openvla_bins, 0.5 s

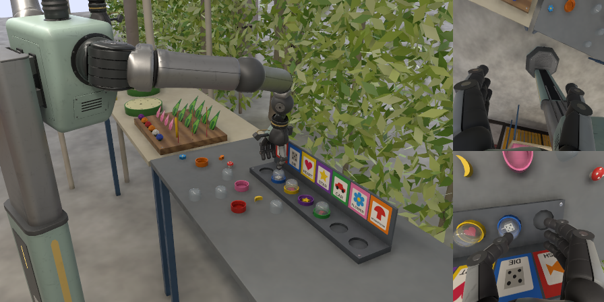R 175 33 1542, -6 84 55, -43 -52 74, 53, tips 0 -36 145, 23 34 147, 0 35 147, -23 34 146. L -440 -347 1504, 2 91 42, 69 29 -67, 126, tips 0 76 145, 23 -74 147, 0 -74 147, -23 -74 147. Base. Camera 780, -2 -90 -43

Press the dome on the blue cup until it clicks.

128 141 135 128 128 128 108 128 128 128 128 128 128 128 128 128 128 128 128 128 128 128 128 128 128 255 128 128 128 128 128 128 128 128 128 128 128 128 128 128 128
